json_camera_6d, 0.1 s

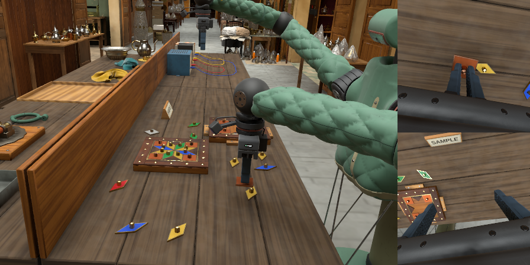R 14 -388 1584, -3 94 35, -7 -35 94, 110. L 118 111 901, -3 94 34, 13 -34 93, 11. Base. Camera 1318, 3 -94 -35
{"right": {"position": [0.014, -0.388, 1.584], "rotation": [-0.997, -0.004, -0.071, -0.065, -0.348, 0.935], "gripper": 0.110}, "left": {"position": [0.118, 0.111, 0.901], "rotation": [-0.991, -0.074, 0.111, 0.129, -0.336, 0.933], "gripper": 0.011}, "base": [0.000, 0.000, 0.000]}

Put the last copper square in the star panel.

{"right": {"position": [0.014, -0.389, 1.584], "rotation": [-0.997, -0.005, -0.071, -0.065, -0.348, 0.935], "gripper": 0.110}, "left": {"position": [0.127, 0.093, 0.949], "rotation": [-0.992, -0.072, 0.102, 0.120, -0.343, 0.932], "gripper": 0.000}, "base": [0.000, 0.000, 0.000]}
